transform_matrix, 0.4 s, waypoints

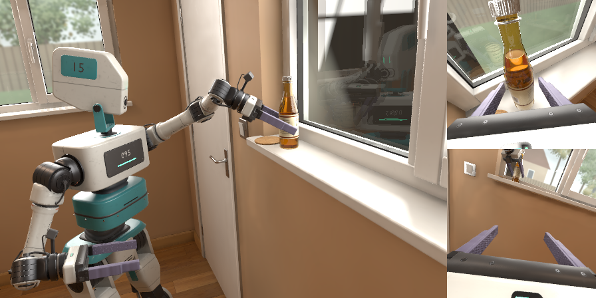R 430 -322 1062, 72 69 -7, 69 -71 14, 128. L 739 137 1319, 83 27 -49, 31 -95 0, 92. Camera 1046 -932 1578, -44 85 -28, 89 44 -7
right matrix: -0.046 0.690 0.722 0.430 0.148 -0.710 0.688 -0.322 0.988 0.139 -0.070 1.062; gripper: 0.128
left matrix: 0.462 0.311 0.830 0.739 0.156 -0.950 0.269 0.137 0.873 0.005 -0.488 1.319; gripper: 0.092

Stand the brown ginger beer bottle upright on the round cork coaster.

left matrix: 0.459 0.310 0.833 0.739 0.149 -0.951 0.272 0.138 0.876 -0.001 -0.483 1.319; gripper: 0.044
